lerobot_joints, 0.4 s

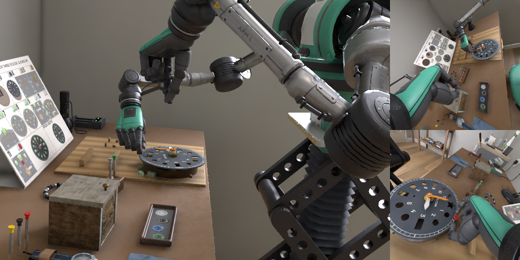R joints 50 32 -51 71 92 -82 -60, 470 -119 825, -26 2 -97, 3 100 1, 14, tips 17 27 106, 18 68 107, 6 43 74, -10 40 66, -22 39 59. L joints 26 58 -1 124 87 -89 -15, 402 234 1062, 0 0 -100, -57 82 0, 0, tips 14 -41 123, 18 -52 126, 6 -44 68, -10 -42 60, -21 -40 54. Torso joints 291. Base. Camera 386 1011 1206, -5 -97 -26, -99 3 10
{"right_j1.pos": 49.8, "right_j2.pos": 31.9, "right_j3.pos": -51.3, "right_j4.pos": 71.1, "right_j5.pos": 91.9, "right_j6.pos": -81.5, "right_j7.pos": -60.2, "right_grip.pos": 14, "right_thumb_x.pos": 17.3, "right_thumb_y.pos": 26.7, "right_thumb_z.pos": 106.2, "right_index_x.pos": 17.5, "right_index_y.pos": 67.7, "right_index_z.pos": 107.4, "right_middle_x.pos": 6.2, "right_middle_y.pos": 43.4, "right_middle_z.pos": 74.2, "right_ring_x.pos": -10.1, "right_ring_y.pos": 40.0, "right_ring_z.pos": 65.7, "right_little_x.pos": -21.9, "right_little_y.pos": 39.3, "right_little_z.pos": 59.2, "left_j1.pos": 26.1, "left_j2.pos": 57.9, "left_j3.pos": -1.5, "left_j4.pos": 124.3, "left_j5.pos": 86.5, "left_j6.pos": -89.2, "left_j7.pos": -15.4, "left_grip.pos": 0, "left_thumb_x.pos": 14.0, "left_thumb_y.pos": -40.7, "left_thumb_z.pos": 122.6, "left_index_x.pos": 17.8, "left_index_y.pos": -51.6, "left_index_z.pos": 125.7, "left_middle_x.pos": 6.3, "left_middle_y.pos": -43.7, "left_middle_z.pos": 68.3, "left_ring_x.pos": -10.1, "left_ring_y.pos": -41.7, "left_ring_z.pos": 60.3, "left_little_x.pos": -21.1, "left_little_y.pos": -40.2, "left_little_z.pos": 54.4, "t1.pos": 290.8, "forward.pos": 0.0, "left.pos": 0.0, "turn_left.pos": 0.0}

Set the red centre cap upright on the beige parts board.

{"right_j1.pos": 52.6, "right_j2.pos": 26.0, "right_j3.pos": -49.8, "right_j4.pos": 55.5, "right_j5.pos": 97.5, "right_j6.pos": -88.3, "right_j7.pos": -52.6, "right_grip.pos": 15, "right_thumb_x.pos": 17.3, "right_thumb_y.pos": 26.5, "right_thumb_z.pos": 106.3, "right_index_x.pos": 17.4, "right_index_y.pos": 67.5, "right_index_z.pos": 107.7, "right_middle_x.pos": 6.2, "right_middle_y.pos": 43.5, "right_middle_z.pos": 74.3, "right_ring_x.pos": -10.2, "right_ring_y.pos": 40.6, "right_ring_z.pos": 65.0, "right_little_x.pos": -21.6, "right_little_y.pos": 39.2, "right_little_z.pos": 59.2, "left_j1.pos": 26.0, "left_j2.pos": 57.9, "left_j3.pos": -1.4, "left_j4.pos": 124.3, "left_j5.pos": 86.6, "left_j6.pos": -89.2, "left_j7.pos": -15.5, "left_grip.pos": 0, "left_thumb_x.pos": 15.0, "left_thumb_y.pos": -43.5, "left_thumb_z.pos": 121.7, "left_index_x.pos": 18.5, "left_index_y.pos": -49.1, "left_index_z.pos": 125.5, "left_middle_x.pos": 6.3, "left_middle_y.pos": -43.7, "left_middle_z.pos": 67.5, "left_ring_x.pos": -10.2, "left_ring_y.pos": -41.7, "left_ring_z.pos": 60.2, "left_little_x.pos": -21.1, "left_little_y.pos": -40.0, "left_little_z.pos": 54.0, "t1.pos": 290.8, "forward.pos": 0.0, "left.pos": -0.1, "turn_left.pos": 0.0}
